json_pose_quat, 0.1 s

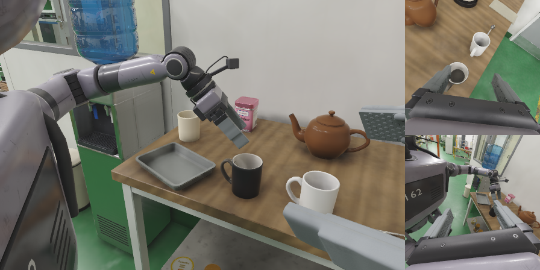R 378 -71 374, -31 91 -27, 82 40 41, 94. L 480 350 193, 59 -30 -75, -36 -93 9, 94. Camera 232 -209 488, 24 86 -44, 96 -27 -1
{"right": {"position": [0.378, -0.071, 0.374], "rotation": [0.403, -0.311, -0.735, -0.449], "gripper": 0.094}, "left": {"position": [0.480, 0.350, 0.193], "rotation": [0.107, 0.922, -0.154, 0.340], "gripper": 0.094}}

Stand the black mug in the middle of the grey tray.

{"right": {"position": [0.377, -0.071, 0.374]}, "left": {"position": [0.482, 0.368, 0.167], "rotation": [0.081, 0.932, -0.147, 0.321]}}
